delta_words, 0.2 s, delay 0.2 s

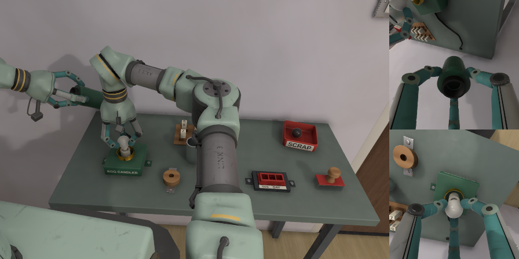R -186 546 588, 0 100 0, -96 0 27, 29, tips 0 -22 146, 20 11 146, -20 11 146. L -338 478 714, 66 57 49, -63 77 -6, 52, tips 0 34 146, 30 -17 146, -29 -17 146. Camera 641, 3 64 76, 100 -4 0

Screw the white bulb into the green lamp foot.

R right 0 cw 30 open 2t500498500i502501500m499501500 L right 0 close 15t501475490i469518484m529517485
